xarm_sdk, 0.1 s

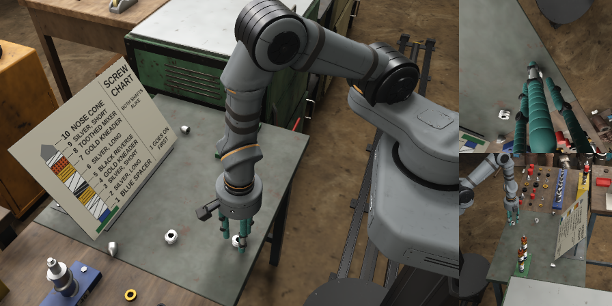R 416 102 29, 0 -1 -100, -100 -3 0, 47. Base. Camera 265 612 841, 23 -67 -70, -95 -32 -1
arm.set_servo_cartesian([416.3, 102.5, 28.6, 179.8, -0.4, -88.3])
arm.set_gripper_position(313)
base.move(0.0, 0.0, 0.0)

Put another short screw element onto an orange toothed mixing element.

arm.set_servo_cartesian([416.6, 101.5, 17.6, 179.9, -0.4, -88.3])
